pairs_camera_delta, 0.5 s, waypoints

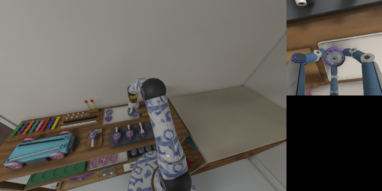R -78 152 832, -1 76 66, -89 -31 34, 50, tips 0 -33 147, 28 17 147, -30 17 146. Base. Camera 1486, 0 -75 -66

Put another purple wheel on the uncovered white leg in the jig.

position x=+28 y=-1 z=-84 rotation rx=-0.1 ry=+0.0 rz=+0.0 grip=-15 thumb thumb_x=+0 thumb_y=+7 thumb_z=-2 index index_x=-10 index_y=-6 index_z=-3 middle middle_x=+9 middle_y=-5 middle_z=-2 | base forward=+0 left=+0 turn_left=+0.0
